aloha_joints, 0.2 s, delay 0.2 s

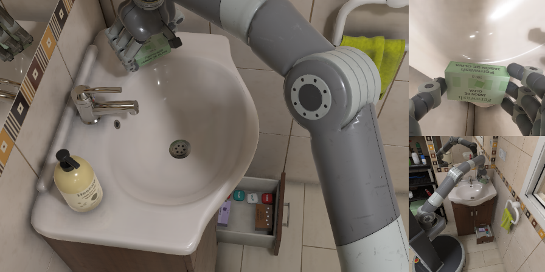R joints 25 45 39 60 -51 78 -102, 814 -66 911, 30 -1 -95, 2 100 0, 85, tips 0 -56 176, 30 52 178, 0 52 178, -30 51 178. Torso joints 548. Camera 94 256 1709, 46 -29 -84, -59 -80 -5
[0.435, 0.782, 0.673, 1.045, -0.895, 1.357, -1.777, 0.56, 0.000, -0.056, 0.176, 0.030, 0.052, 0.178, 0.000, 0.052, 0.178, -0.030, 0.051, 0.178, 0.548]

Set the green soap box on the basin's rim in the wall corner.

[0.236, 1.014, 0.561, 0.642, -0.976, 1.490, -1.756, 0.46, 0.000, -0.040, 0.175, 0.030, 0.045, 0.177, 0.000, 0.044, 0.177, -0.030, 0.044, 0.177, 0.549]
